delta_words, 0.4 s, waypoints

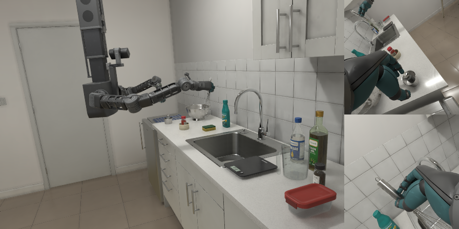R 247 201 1692, 44 40 81, 90 -11 -43, 15, tips 15 28 124, 21 59 125, 4 57 125, -12 54 122. L -141 360 2297, 0 100 0, -38 0 92, 47, tips 15 -16 125, 21 -78 126, 3 -78 126, -12 -78 122. Base. Camera 569, -2 21 98, 100 9 0

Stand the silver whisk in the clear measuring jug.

R right 0 close 15t500521493i499490496m500494497r500497499 L near 1 ccw 1 open 1t500500500i500500500m500499500r500500500 B510476505
